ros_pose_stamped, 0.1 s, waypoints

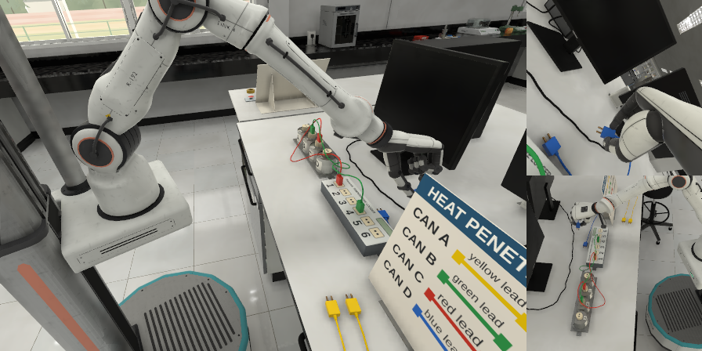R 719 -402 139, 14 -41 -90, 96 -17 23, 9, tips 23 45 176, 22 86 178, 10 64 89, -15 61 80, -31 59 72. Camera 75 -687 590, 42 71 -56, 85 -53 -4
pose: {position: {x: 0.7186, y: -0.4016, z: 0.1395}, orientation: {x: 0.760, y: 0.611, z: -0.075, w: 0.210}}
gripper: {position: 0.0087}
thumb: {thumb_x: 0.0227, thumb_y: 0.0450, thumb_z: 0.1764}
index: {index_x: 0.0224, index_y: 0.0857, index_z: 0.1781}
middle: {middle_x: 0.0096, middle_y: 0.0641, middle_z: 0.0892}
ring: {ring_x: -0.0146, ring_y: 0.0610, ring_z: 0.0795}
little: {little_x: -0.0312, little_y: 0.0592, little_z: 0.0721}

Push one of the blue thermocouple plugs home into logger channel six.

pose: {position: {x: 0.7110, y: -0.4087, z: 0.1450}, orientation: {x: 0.731, y: 0.628, z: -0.090, w: 0.249}}
gripper: {position: 0.0000}
thumb: {thumb_x: 0.0227, thumb_y: 0.0549, thumb_z: 0.1734}
index: {index_x: 0.0234, index_y: 0.0757, index_z: 0.1750}
middle: {middle_x: 0.0096, middle_y: 0.0641, middle_z: 0.0882}
ring: {ring_x: -0.0150, ring_y: 0.0615, ring_z: 0.0791}
little: {little_x: -0.0301, little_y: 0.0582, little_z: 0.0729}
